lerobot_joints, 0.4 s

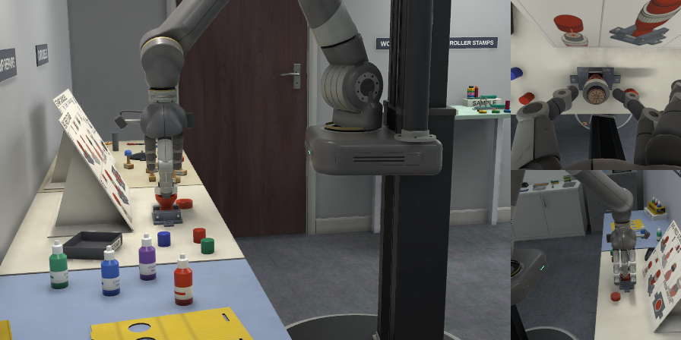R joints -28 21 -3 116 -13 50 93, 488 193 82, 1 -2 -100, 15 -99 2, 61, tips 0 -44 176, 30 125 157, 0 41 178, -30 125 157. Torso joints 580. Camera 297 1642 399, 0 -98 -20, -100 0 -1
{"j1.pos": -27.6, "j2.pos": 21.0, "j3.pos": -3.1, "j4.pos": 116.4, "j5.pos": -13.1, "j6.pos": 49.8, "j7.pos": 93.2, "grip.pos": 40, "thumb_x.pos": 0.0, "thumb_y.pos": -43.8, "thumb_z.pos": 175.6, "index_x.pos": 30.3, "index_y.pos": 124.7, "index_z.pos": 156.7, "middle_x.pos": 0.0, "middle_y.pos": 41.0, "middle_z.pos": 177.9, "ring_x.pos": -30.3, "ring_y.pos": 124.6, "ring_z.pos": 156.8, "t1.pos": 579.7}

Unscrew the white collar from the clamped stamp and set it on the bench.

{"j1.pos": -27.6, "j2.pos": 21.1, "j3.pos": -3.0, "j4.pos": 116.5, "j5.pos": -13.1, "j6.pos": 49.6, "j7.pos": 93.2, "grip.pos": 39, "thumb_x.pos": 0.0, "thumb_y.pos": -39.8, "thumb_z.pos": 175.6, "index_x.pos": 30.3, "index_y.pos": 124.7, "index_z.pos": 156.6, "middle_x.pos": 0.0, "middle_y.pos": 37.1, "middle_z.pos": 178.0, "ring_x.pos": -30.3, "ring_y.pos": 124.5, "ring_z.pos": 156.9, "t1.pos": 579.7}
